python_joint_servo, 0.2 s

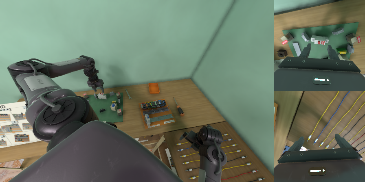R joints 0 -3 -15 102 -10 -104 25, 431 -102 60, 0 0 -100, 0 -100 0, 110. L joints 89 99 -109 76 -70 5 -74, 276 661 117, 0 0 -100, 61 -79 0, 58. Torso joints 804. Base. Head 43 48. Camera 111 58 713, 49 45 -75, 68 -73 0
right.servo_j([0.004, -0.045, -0.261, 1.788, -0.181, -1.807, 0.438])
right.gripper.move(0.110)
left.servo_j([1.548, 1.734, -1.910, 1.331, -1.218, 0.083, -1.298])
left.gripper.move(0.058)
torso.move(0.804)
base.move(0.000, 0.000, 0.000)
head.move(0.750, 0.838)

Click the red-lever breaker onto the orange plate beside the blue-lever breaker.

right.servo_j([0.005, -0.045, -0.262, 1.787, -0.181, -1.807, 0.438])
left.servo_j([1.514, 1.701, -1.958, 1.306, -1.142, 0.116, -1.289])
base.move(0.000, 0.000, -0.001)
